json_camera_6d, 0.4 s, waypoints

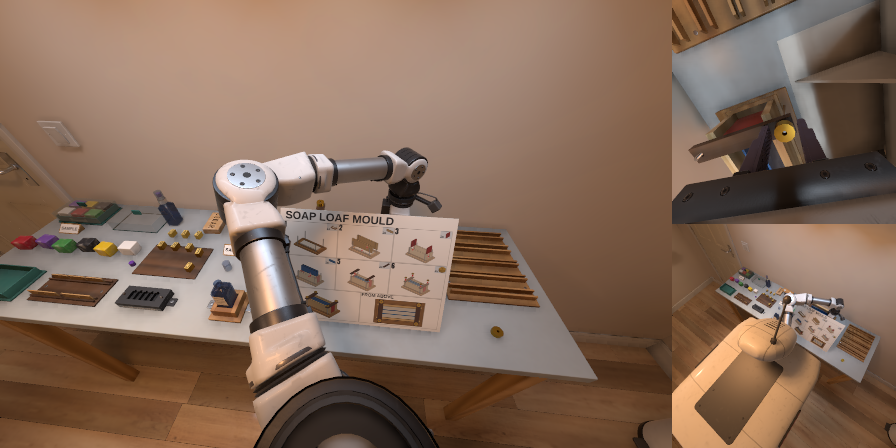R 168 29 694, 0 73 68, -21 66 -72, 36. Base. Camera 1487, 0 -73 -68
{"arm": {"position": [0.168, 0.029, 0.694], "rotation": [0.978, 0.140, -0.153, -0.208, 0.664, -0.718], "gripper": 0.036}, "base": [0.000, 0.000, 0.000]}

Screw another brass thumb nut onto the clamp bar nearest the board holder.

{"arm": {"position": [0.167, 0.029, 0.694], "rotation": [0.983, 0.125, -0.134, -0.183, 0.665, -0.724], "gripper": 0.000}, "base": [0.000, 0.000, 0.000]}
